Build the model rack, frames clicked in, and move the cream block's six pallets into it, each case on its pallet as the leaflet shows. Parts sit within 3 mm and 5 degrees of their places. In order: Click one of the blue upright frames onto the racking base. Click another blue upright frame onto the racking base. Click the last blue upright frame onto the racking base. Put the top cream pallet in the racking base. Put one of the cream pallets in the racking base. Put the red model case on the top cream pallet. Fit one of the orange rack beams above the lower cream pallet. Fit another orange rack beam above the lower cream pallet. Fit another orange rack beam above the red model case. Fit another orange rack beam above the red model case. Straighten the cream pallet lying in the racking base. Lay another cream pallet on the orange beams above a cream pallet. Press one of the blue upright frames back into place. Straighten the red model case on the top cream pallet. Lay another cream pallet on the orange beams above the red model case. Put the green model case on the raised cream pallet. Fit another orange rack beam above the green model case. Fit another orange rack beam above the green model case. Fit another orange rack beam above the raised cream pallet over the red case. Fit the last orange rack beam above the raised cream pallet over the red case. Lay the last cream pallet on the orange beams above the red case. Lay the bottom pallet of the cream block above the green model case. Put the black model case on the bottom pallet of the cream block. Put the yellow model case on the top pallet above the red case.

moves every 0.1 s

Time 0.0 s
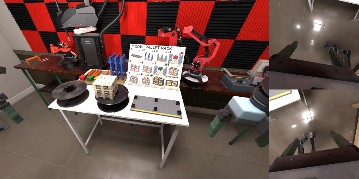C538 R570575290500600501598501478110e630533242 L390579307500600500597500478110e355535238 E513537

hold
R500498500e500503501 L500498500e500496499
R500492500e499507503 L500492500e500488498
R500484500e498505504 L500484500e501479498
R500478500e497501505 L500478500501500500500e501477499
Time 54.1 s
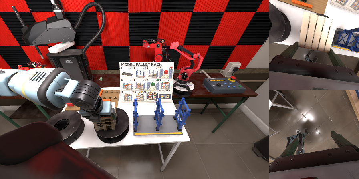C540 R619577238500600501590500456110e633546165 L464609323498596527600500504099e387547311 E527540

L525476487
L535479482
L541481479
L543482478499501500500e556484523
L543484477e556484519
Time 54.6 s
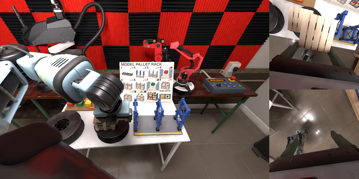C540 R619577238500600501590500456110e633546165 L484598312498596527600501504099e410539323 E527540

L542493473e559490515
L539505470e560497511
L533518470500501500500
L528528471
L525536477
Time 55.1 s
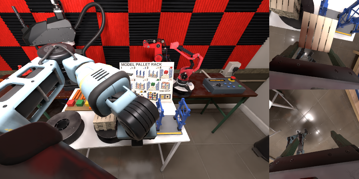C540 R619577238500600501590500456110e633546165 L503606297498596527600501503099e441540329 E527540

L524541485
L523544495
L523545505e520525497
L521545513500501500500e514523497
L519542519e508522497
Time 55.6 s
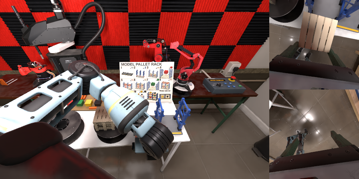C540 R619576237500600501590500456110e633545165 L515630298498596526600502502099e456554328 E527540

L515536526e501517498
L510529532e495512499
L504521537e489507501
L500514539e486502502
L499510535e488501502
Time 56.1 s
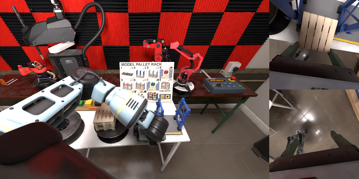C540 R619577238500600501590500456110e633546165 L519643316498596526600501502099e453561328 E527540

L499507529e491500502
L499505521e494500501
L499502515
L500501507
L500500502
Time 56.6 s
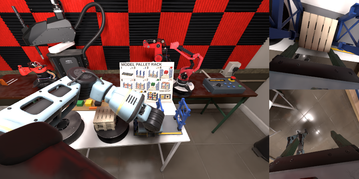C540 R619577238500600501590500456110e633546165 L519645324498596526600501502099e451561328 E527540

hold
hold
hold
L500506502501500499500
L500511504501501498500
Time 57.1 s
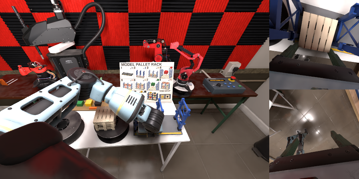C540 R619577238500600501590500456110e633546165 L519647325499596527600500502099e450561328 E527540

L499511503
L500507501500500500510
L500504500500500500509
hold
hold
L500500499
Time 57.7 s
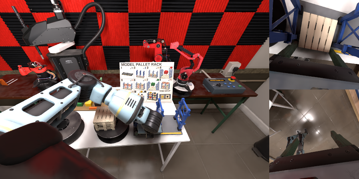C540 R619577238500600501590500456110e633546165 L519649325500596527600500501108e450564328 E527540

L500500494
L501499489
L501499489
L500499492
L500500496
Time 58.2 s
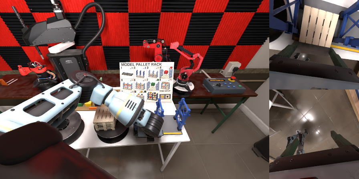C540 R619577238500600501590500456110e633546165 L519649321500596527600499501108e451564327 E527540

hold
hold
L500500500499500501474
hold
L500500500500499500500
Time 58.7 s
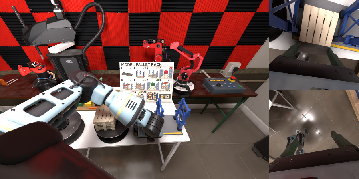C540 R619577238500600501590500456110e633546165 L519649321500596526600500501085e451564327 E527540

hold
hold
hold
L499500506
L499500511e498495502
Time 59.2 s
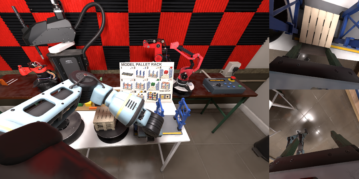C540 R619577238500600501590500456110e633546165 L519649322499596527600500502082e451564327 E527540

L500500512
L500500510
L500499506
hold
hold
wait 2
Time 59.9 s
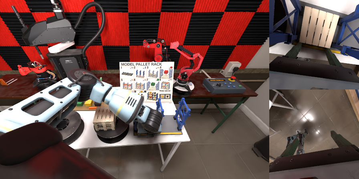C540 R619576237500600501590500456110e633546165 L519648326499596527600500502082e450563328 E527540

L500494491
L499486483500501500528
L491476481
L480470483
L469468488e472478504
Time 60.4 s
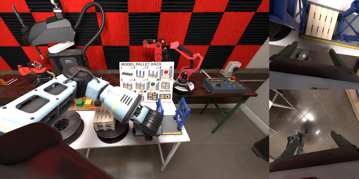C540 R619576238500600501590500456110e632546165 L514639318500596527600500501110e446558329 E527540

L463467493e465475503
L461466495
L460467496
L459468499
L457470501
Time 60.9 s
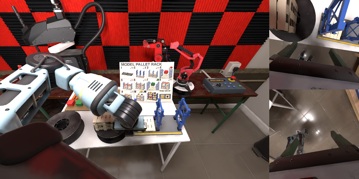C540 R619577238500600501590500456110e632546165 L493621315500596527600500501110e424547328 E527540

L456472505e446481485
L455475509
L455479513
L457483515
L465494514
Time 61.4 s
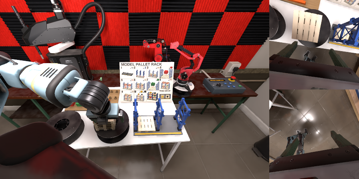C540 R619577238500600501590500456110e633546164 L469608320500596527600500501110e393542315 E527540

L475506511
L486512507
L495512503500499500500
L499507501
hold
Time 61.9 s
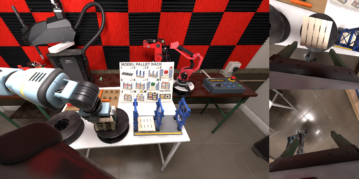C540 R619577238500600501590500456110e633546164 L462612323500596526600500502110e386545310 E527540

L500500500
hold
hold
L500508500500497501500
L499515501500495501500e506501505
L499516501
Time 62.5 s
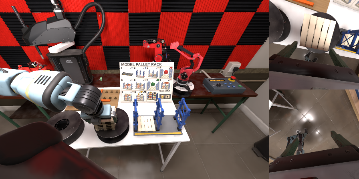C540 R619577238500600501590500456110e633546165 L462617324497596527600501506110e388546311 E527540

L500512500
L500507499
hold
hold
L500500500500500500482
hold
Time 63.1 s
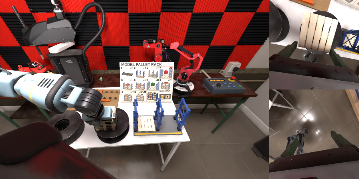C540 R619577238500600501590500456110e633546165 L462619324498596526600501506107e388547312 E527540

hold
hold
hold
hold
L501488499500500500490
L505477498
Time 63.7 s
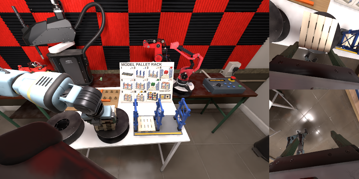C540 R619577238500600501590500456110e633546165 L463616323498596527600501506099e388546311 E527540

L517472493
L529472487e531482520
L538473482
L543474480500501500500
L546477479
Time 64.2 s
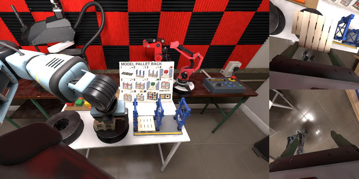C540 R619576237500600501590500456110e632545164 L480600315498596527600501506099e405536321 E527540

L548482478
L549489477500501500500e563485513
L550496476e565489508
L549504476e565497503
L548512477e561505500
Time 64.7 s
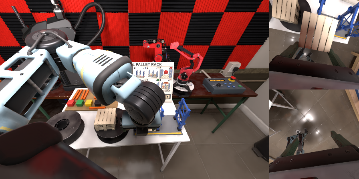C540 R619577238500600501590500456110e633546165 L507599303497596527600502505099e440530328 E527540

L547519479499501499500e557510496
L546523482
L545529487500501500500
L544533493
L541537499500501499500
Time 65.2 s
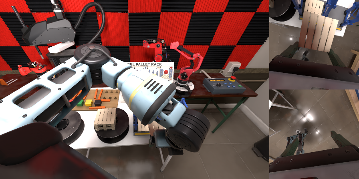C540 R619577238500600501590500456110e633546165 L532614295497596527600502504099e469539324 E527540

L538540505e529525489
L534542510e526525488
L532542514501501499500e522527488
L527540521e515526490
L521536528e509523492
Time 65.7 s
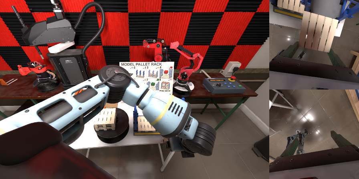C540 R619577238500600501590500456110e632546165 L550635302498596527600501503099e483554318 E527540

L512527537e500517498
L504519542e493511503
L499514541e491508505
L498509534e493505503
L498506525
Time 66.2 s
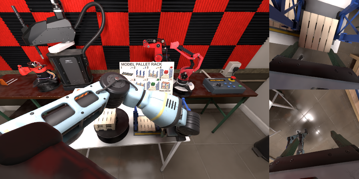C540 R619577238500600501590500456110e633546165 L552644321499596527600501502099e482560318 E527540

L499503517
L499502509
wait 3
L500500500
hold
hold
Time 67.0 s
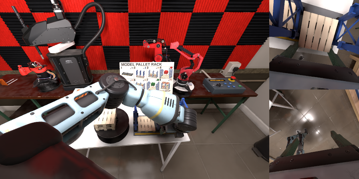C540 R619577238500600501590500456110e633546165 L551645325499596527600501502099e481561318 E527540

L500506502500501500500
L500512504
L499512503
L500509502500500500510
L500505500500500500509
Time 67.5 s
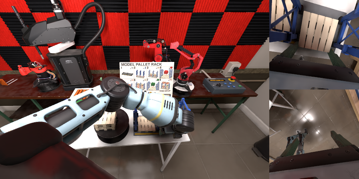C540 R619577238500600501590500456110e633546165 L551650326499596527600501502099e481564317 E527540

hold
hold
L500500501
hold
L500500499
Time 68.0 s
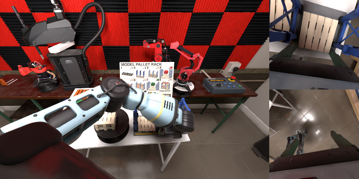C540 R619577238500600501590500456110e633546165 L551650326499596527600501501108e481564317 E527540

L500499494
L500499489
L500499490
L500499493
hold
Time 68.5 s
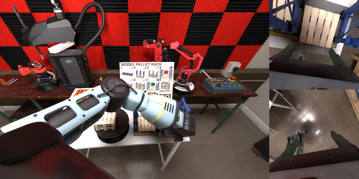C540 R619577238500600501590500456110e633546165 L551649322499596527600501501108e481564317 E527540

hold
L500500500500500500474
hold
hold
hold
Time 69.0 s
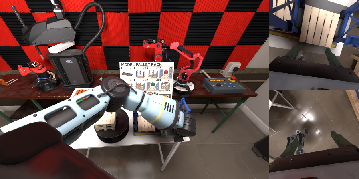C540 R619577238500600501590500456110e633546165 L551649322499596527600501501082e481564317 E527540

hold
hold
L500500505
L500500511
L500500512e499497501
L500500510
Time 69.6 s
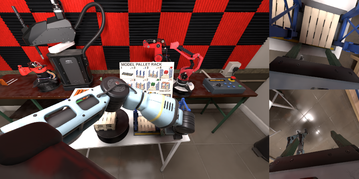C540 R619577238500600501590500456110e633546165 L551649325499596527600501502082e481564317 E527540

L500500506
hold
hold
hold
hold
L500492491
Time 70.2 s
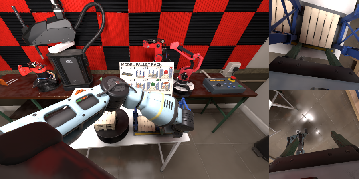C540 R619577238500600501590500456110e633546165 L551649326499596527600501502082e481564317 E527540

L498484482500500500474
L487477481499501499500
L472473485
L460472491498500500500e465475519
L454473495497500501500e459475518
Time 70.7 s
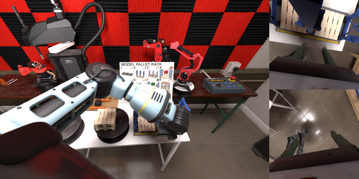C540 R619577238500600501590500456110e633546165 L538635319500597525600500501056e471554324 E527540

L452474497497500501500e455478516
L452475498497500500500e453480513
L450475498497500500500e451480509
L450475499497500501500
L449478501497500501500
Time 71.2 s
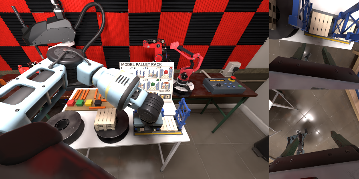C540 R619577238500600501590500456110e633546165 L511622317500598521600500500056e444543329 E527540

L448481503
L447483505497500500500e440489493
L447487507e440491488
L447490510497500501500e439496483
L447492512497500501500e439501478
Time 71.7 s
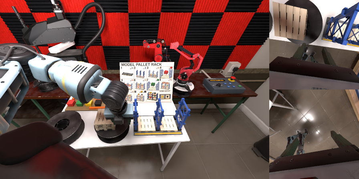C540 R619577238500600501590500456110e633546165 L483614321500599516600500500056e412539324 E527540

L446496514497500501500e440505473
L447499515e443509469
L448498517498500500500e447508465
L448501516497500500500
L448502517
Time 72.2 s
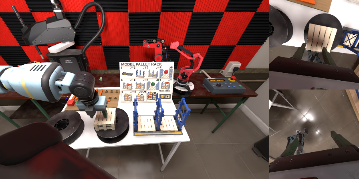C540 R619577237500600501590500456110e633546164 L454613329501599511600499500056e382543306 E527540

L448502518498500501500
L448505518498501501500
L449506518498501500500
L449508518498500500500
L449510518498500500500
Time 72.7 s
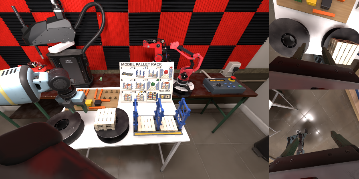C540 R619577238500600501590500456110e633546165 L425616339501600507600499499056e367550287 E527540

L450512519498500501500
L451514520498500501500
L452515520498500500500e497506491
L452515519498500500500
L456514518
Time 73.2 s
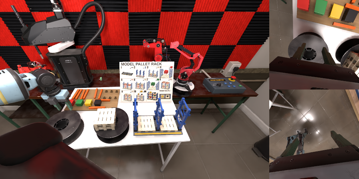C540 R619576237500600501590500456110e633545164 L399624349501600502600499499056e364552280 E527540

L462512516499500501500
L473509511
L484505507499500500500
L492502503
hold
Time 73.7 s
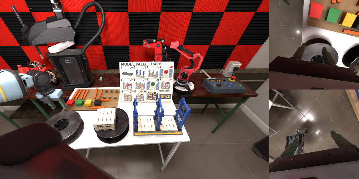C540 R619576237500600501590500456110e633545164 L388627353501600500600499499056e365552282 E527540

hold
hold
B503502500
B512509500
B524517500
B535524500
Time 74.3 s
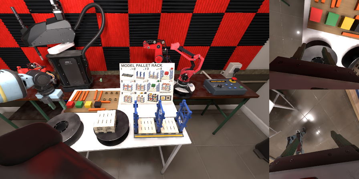C540 R619576238500600502590501456110e632546166 L388626354500600501600500499056e364552283 E527540

B540527499
B538527499
B531522500
B521515500
hold
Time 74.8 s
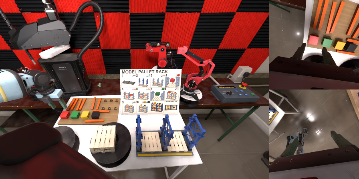C541 R619576237500600501590500456110e633545164 L388627353501600500600499499056e365551281 E527540

hold
hold
L500499499
hold
hold
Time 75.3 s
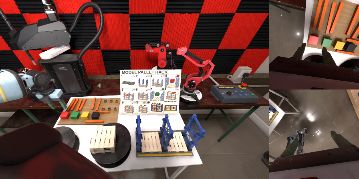C540 R619576237500600501590500456110e633545164 L388627353500600500600500499056e365552281 E527540

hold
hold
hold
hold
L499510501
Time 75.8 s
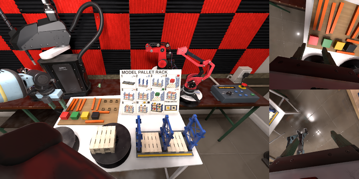C540 R619576237500600501590500456110e633545164 L388627353500600500600500499056e365552281 E527540

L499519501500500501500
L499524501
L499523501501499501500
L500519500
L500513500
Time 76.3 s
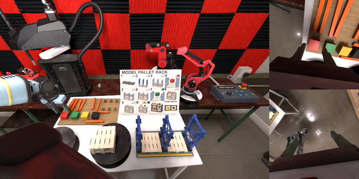C540 R619576237500600501590500456110e633545164 L388638354499600501600501500056e367551285 E527540

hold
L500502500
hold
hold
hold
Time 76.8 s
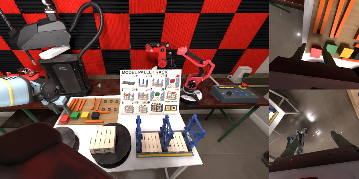C540 R619576237500600501590500456110e633545164 L388640354499600501600501500056e367551286 E527540

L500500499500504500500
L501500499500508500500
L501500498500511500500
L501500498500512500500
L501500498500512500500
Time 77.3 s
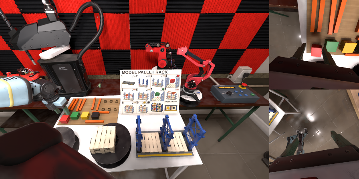C540 R619576237500600501590500456110e633545164 L388640353499600501598501483056e367551286 E527540

L501499499500512500500
L501499499500512500500
L501500498500512500500
L501500497500512501500
L501500498500512501500
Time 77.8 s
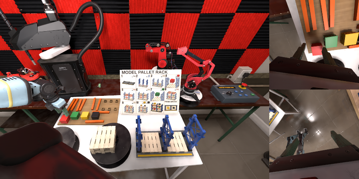C540 R619576237500600501590500456110e633545164 L389640352499600501592501460056e366551285 E527540

L501500498500512500500
L501501498500512500500
L501500498500512500500
L501500498500512500500
L501500498500512500500
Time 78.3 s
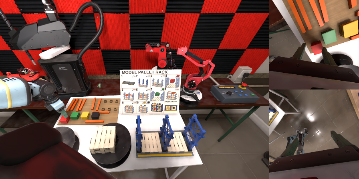C540 R619576237500600501590500456110e633545164 L389640351499600501580501440056e366551284 E527540

L501500499500512500500
L501500499500512500500
L501500498500512500500
L501500497500512500500
L501500498500512500500
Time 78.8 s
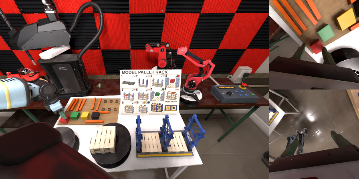C540 R619576237500600501590500456110e633545164 L390640350500600501564501424056e365551283 E527540

L501500498500512500500
L501500498500512500500
L501500498500512500500
L501500498500512500500
L501500498500512501500
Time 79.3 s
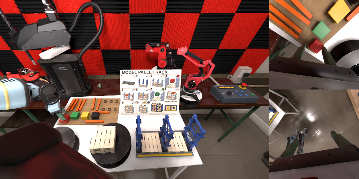C540 R619576237500600501590500456110e633545164 L391640349500600501545501411056e365551283 E527540

L501500498500512501500
L501500498500512500500
L501500498500512500500e499502497
L501500498500512500500
L501500498500512500500
